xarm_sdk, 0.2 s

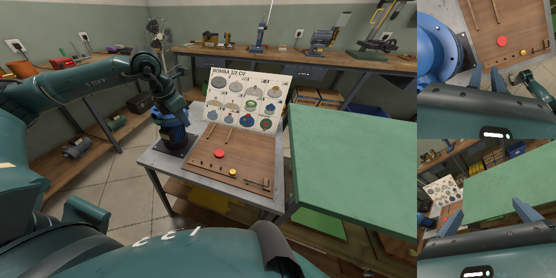R 214 -502 483, 86 4 -50, -4 -99 -14, 110. L 453 247 213, 31 -19 -93, -52 -85 0, 21. Base. Head 20 42. Camera 107 29 495, 69 26 -67, 35 -94 0
right.set_servo_cartesian([213.9, -501.9, 482.8, -164.1, -58.5, -15.7])
right.set_gripper_position(850)
left.set_servo_cartesian([453.2, 246.7, 213.1, 179.9, -21.2, -31.4])
left.set_gripper_position(160)
base.move(0.0, 0.0, 0.0)
head.move(20.3, 42.5)

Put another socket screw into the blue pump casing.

right.set_servo_cartesian([214.1, -501.9, 482.9, -164.1, -58.5, -15.7])
left.set_servo_cartesian([444.7, 217.5, 162.7, 179.8, -12.0, -30.8])
left.set_gripper_position(141)
base.move(-0.1, 0.2, 0.0)
head.move(20.2, 42.4)
